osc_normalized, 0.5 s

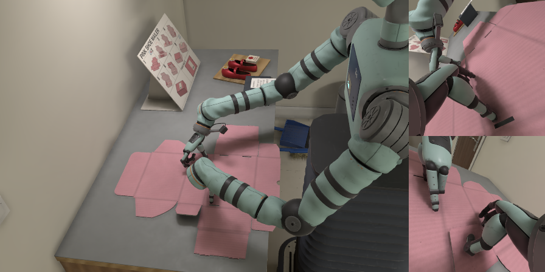R 542 -18 11, -11 26 -96, 72 68 10, 29, tips 13 11 91, 13 69 91, 5 37 62. L 466 84 10, 1 0 -100, -16 99 0, 62, tips 12 11 103, 13 -89 104, 5 -37 63. Base. Camera 255 884 937, 20 -74 -64, -98 -19 -8

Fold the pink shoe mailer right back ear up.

[-0.070, -0.144, 0.352, -0.034, -0.075, 0.093, 0.23, -0.001, -0.007, -0.001, 0.000, 0.000, 0.000, 0.000, 0.000, 0.000, 0.004, 0.002, -0.003, 0.000, 0.000, 0.000, -0.16, 0.001, -0.006, 0.001, 0.000, 0.000, 0.000, 0.000, 0.000, 0.000, 0.000, 0.000, 0.000]
